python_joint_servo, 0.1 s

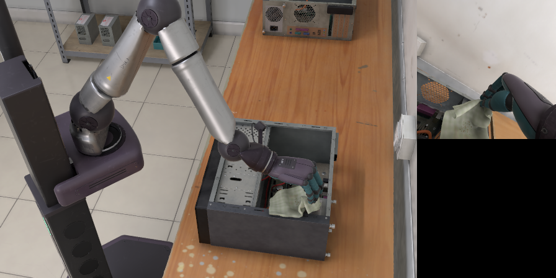R joints 35 37 -25 111 158 35 -151, 427 -464 216, 31 -35 -88, 58 -66 47, 0, tips 15 38 126, 21 51 126, 3 49 127, -13 47 122, -28 49 109. Torso joints 692. Camera -205 -1105 1252, 35 63 -69, 84 -53 -7
arm.servo_j([0.605, 0.652, -0.442, 1.941, 2.761, 0.606, -2.630])
arm.gripper.move(0.000)
arm.move_thumb(0.015, 0.038, 0.126)
arm.move_index(0.021, 0.051, 0.126)
arm.move_middle(0.003, 0.049, 0.127)
arm.move_ring(-0.013, 0.047, 0.122)
arm.move_little(-0.028, 0.049, 0.109)
torso.move(0.692)

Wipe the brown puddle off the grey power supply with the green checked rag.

arm.servo_j([0.563, 0.731, -0.495, 1.853, 2.746, 0.593, -2.551])
arm.move_thumb(0.016, 0.055, 0.122)
arm.move_index(0.020, 0.042, 0.123)
arm.move_middle(0.004, 0.045, 0.124)
